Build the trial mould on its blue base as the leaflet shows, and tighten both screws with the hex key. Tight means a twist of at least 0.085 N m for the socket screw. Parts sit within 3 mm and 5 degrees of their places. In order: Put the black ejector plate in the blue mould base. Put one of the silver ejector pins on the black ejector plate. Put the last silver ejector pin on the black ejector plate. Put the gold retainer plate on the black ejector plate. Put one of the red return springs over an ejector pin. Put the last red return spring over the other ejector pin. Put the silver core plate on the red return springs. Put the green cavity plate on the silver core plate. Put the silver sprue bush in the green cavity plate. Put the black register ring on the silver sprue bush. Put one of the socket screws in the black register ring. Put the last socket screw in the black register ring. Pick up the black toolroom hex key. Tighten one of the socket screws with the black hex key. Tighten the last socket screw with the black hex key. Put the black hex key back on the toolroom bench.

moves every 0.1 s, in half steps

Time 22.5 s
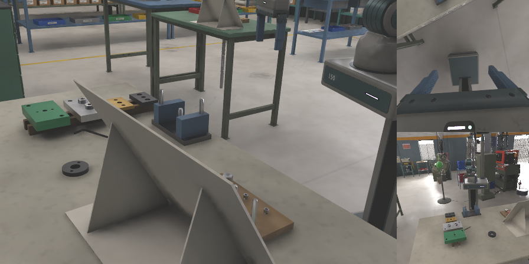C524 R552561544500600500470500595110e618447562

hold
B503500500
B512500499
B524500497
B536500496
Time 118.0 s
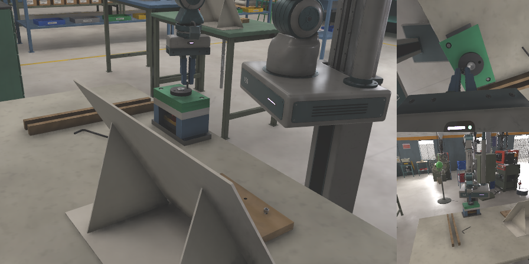C524 R495585524500600500404500471009e537450537

R500518500
R500510500
hold
R500502500
hold
R500502500498508502500
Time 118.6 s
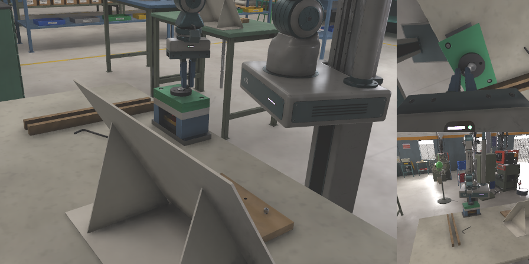C524 R495587524500600500404500472009e535451537

R500502500498546502500
R500502500500588500500
R500502498500612498500
R500502498500608500500
R500502498498570500500
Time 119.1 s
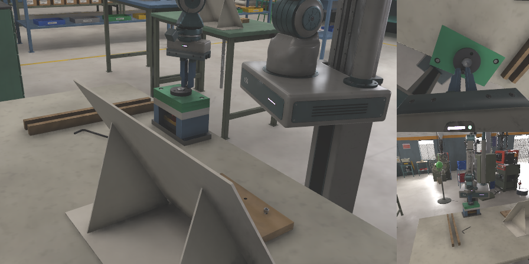C524 R495587524499600500412499547009e537451533

R500502500498528500500
hold
hold
R500502500500500500513
hold
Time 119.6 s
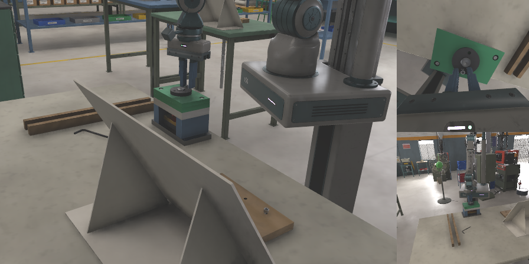C524 R495587524499600499414500551022e537451532

hold
R500500500
hold
hold
R501482496
R505468487500496500500
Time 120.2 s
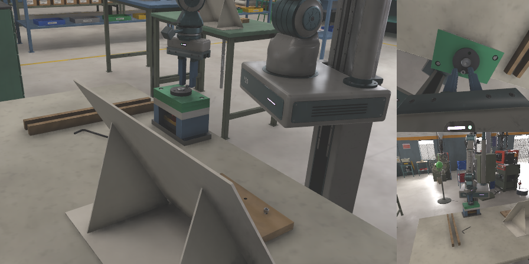C524 R495585523499600499414500551022e538451533

R517470459500486500500
R528482426500478500500
R534492403500472500500
R540498394500470498506
R543500392500470498500
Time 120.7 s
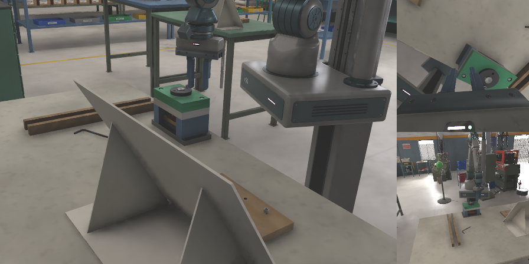C524 R503582502500600500405500531028e545449529

R543502392500470500500
R543502392500470500500
R543502392500470500500e509514449
R541504392498470500500e509516447
R541506392498470500500
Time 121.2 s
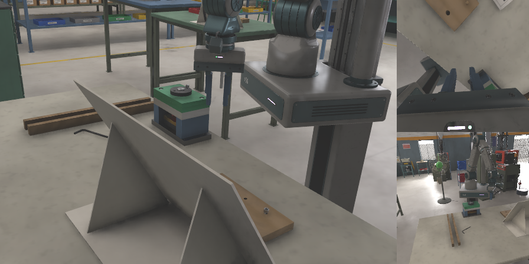C524 R515582474500600500400500504028e547452516

R540508394498470500500
R540510394500470500500
R542514394500470500500
R542518394498470500500
R540522398498470500500
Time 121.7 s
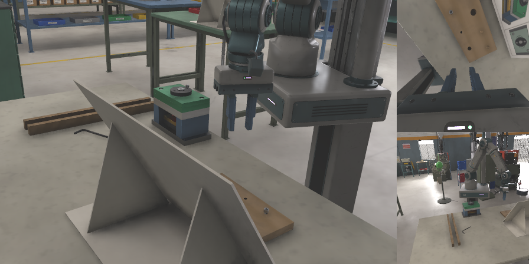C524 R526586446500600500403500477028e547460501

R537526401500472500500
R532528413500474500500
R528530426498478500500
R526532436498480500500
R525540440498478500500
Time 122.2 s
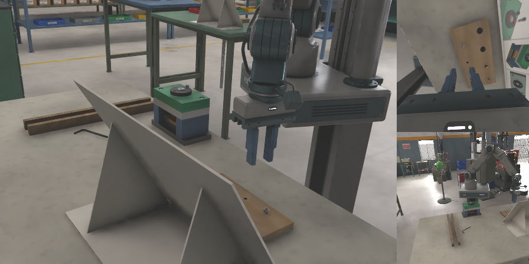C524 R534594425500600500410500456028e547471486

R520550445500478500500
R516558454500480500500
R510562471498482500500
R507560485498486500500
R501538496
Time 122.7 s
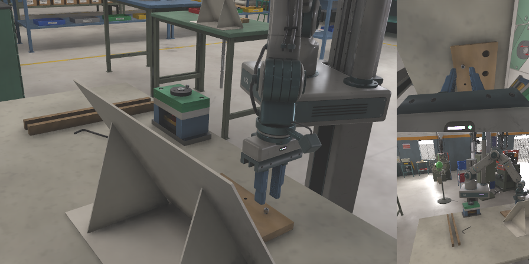C524 R537609417501600500418501443028e545484475

R500514498
hold
hold
hold
R500516502
R500528502e505518485
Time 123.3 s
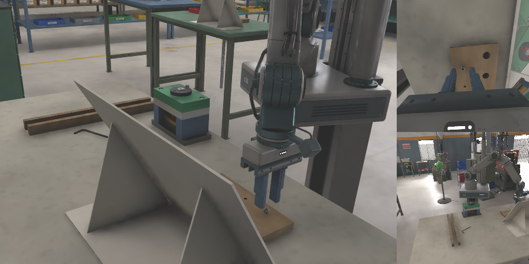C524 R537611417501600500418500443028e545486474

R500526500
R500512498
hold
hold
R500500500500498500472
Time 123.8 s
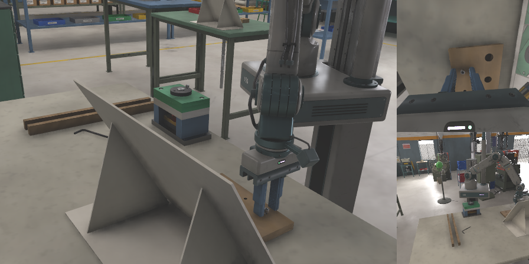C524 R537614417501600500418500443028e546488472

hold
R500498502500500500500
hold
R500500500
hold
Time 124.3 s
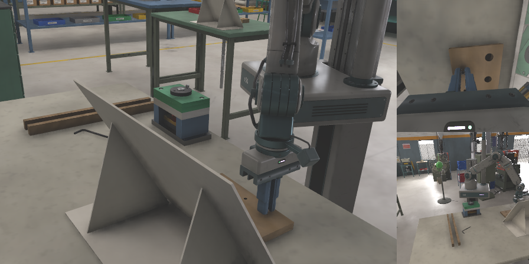C524 R537614417501600500418500442009e545488472

R500500500
hold
hold
R500466500
R499432504500498500500
R492408519500494500500
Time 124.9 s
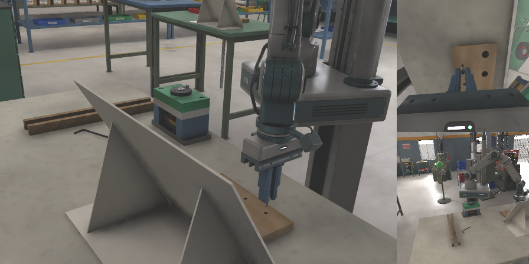C524 R537605417501600500419500441009e546483475

R482406539500488500500
R469416561500486500500
R461430580502486500500
R455446591502486500500
R452458594502486500500
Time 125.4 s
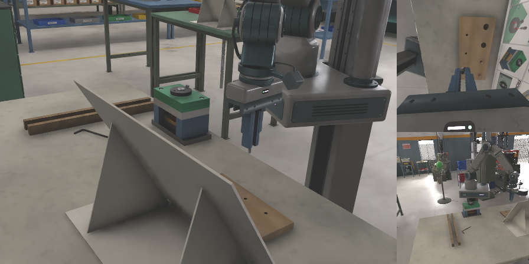C524 R527587436500600500427500432009e543466493

R451468598500488500500
R451474600500488500500
R450480602502486498500
R450484602502486498500
R450488604500486500500
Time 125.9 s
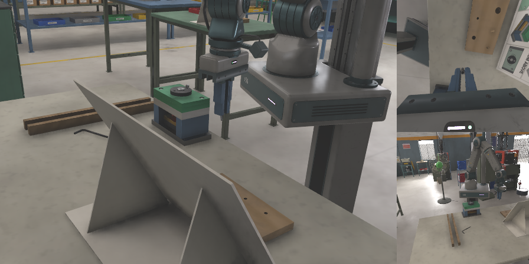C524 R514581462501600500436500423009e539456512

R450490604500486500500
R450492604502486500500e503482554
R448494602502486500500
R450494602502486500500
R449496606500488500500
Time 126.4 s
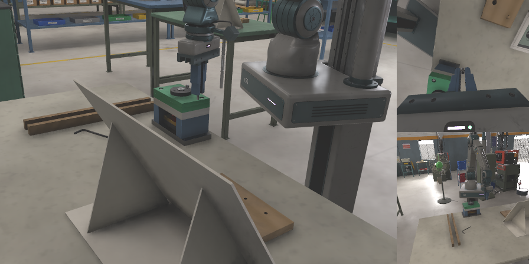C524 R501579489500600500446500416009e539452527

R447498606500486500500
R448500604500486500500
R450502602502486500500
R453506597502488500500
R467514571500490500500
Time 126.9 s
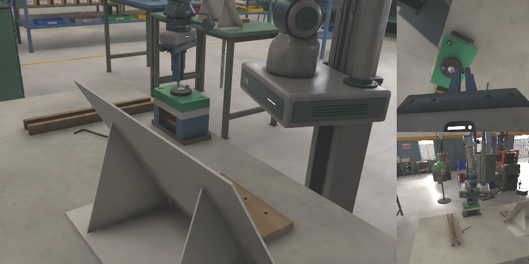C524 R488580514500600500456500410009e536451539

R479522541500494502500
R492518517
hold
R500500500
hold
hold
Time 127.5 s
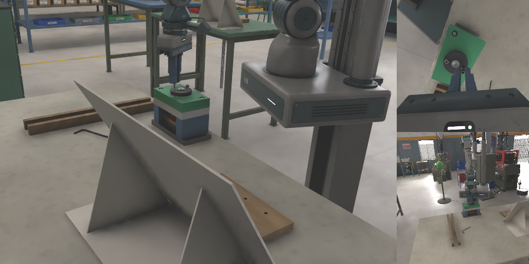C524 R486582518500600500458500409009e532452540

R498504498498500502500
R499508496494500501500
R500512498
R500516500
R500518500
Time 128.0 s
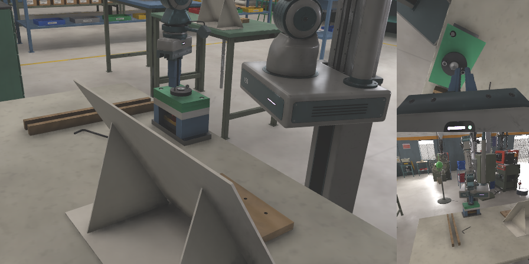C524 R486585517499600497458497409009e530453541

R500516500
R502510500
hold
hold
R500502498498544500500
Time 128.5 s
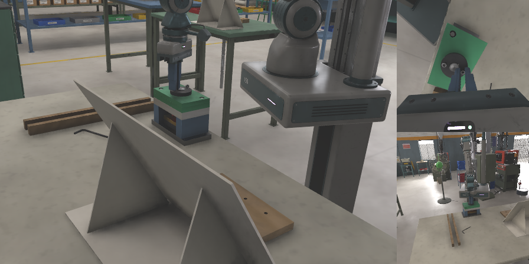C524 R486587518499600497455497411009e529454540

R500502498498592498500
R500502498499614496500
R500502498499608496500e509500467
R500502498498570498500
R500502498500528500500
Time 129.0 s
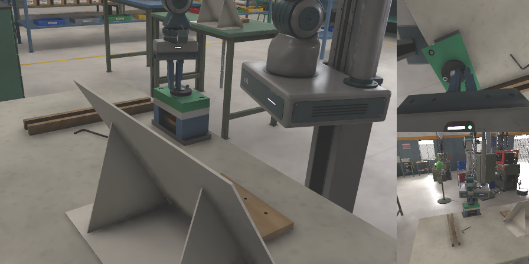C524 R486587518499600497405498469009e531454534

hold
hold
R500502498500500500513
hold
hold
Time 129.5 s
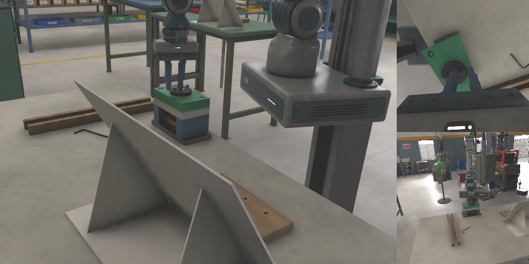C524 R486587517499600497405498470022e531454534

R500500500
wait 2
R496482499500498500500
R488466500500494500500
R462468496500488500500
R432486494500480498500
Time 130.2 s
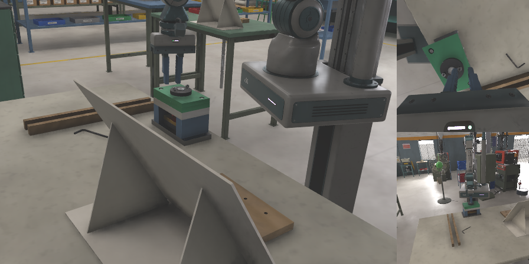C524 R483582517499600497406498465022e533453535

R406502491500474498500
R394508490502470500503
R394512490502468500500
R394520488502468500500
R396530489500470500500
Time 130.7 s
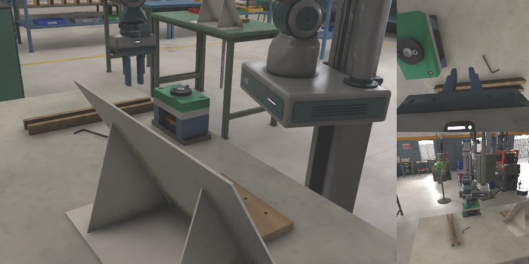C524 R457585514501600499419500442025e515463534

R400538489500470502500
R416544493500472502500
R434548494502476502500
R448552495502478502500
R456558495500480502500
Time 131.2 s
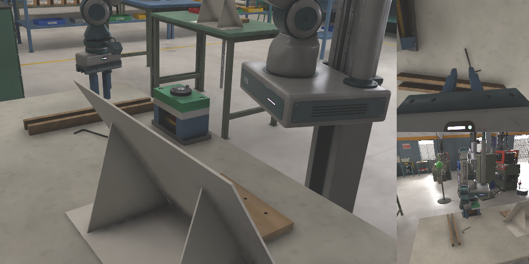C524 R436596512501600500435500424025e498479534

R466564497500480502500e459554491
R476568497500480502500
R486568497502480502500
R492562500502486500500
R496536499500492500500
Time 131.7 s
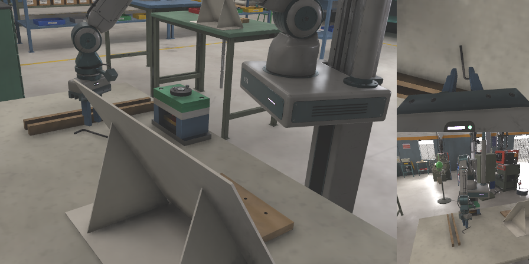C524 R430613511500600500449500414025e489492532

R500512500
hold
hold
R500512500
R500524500
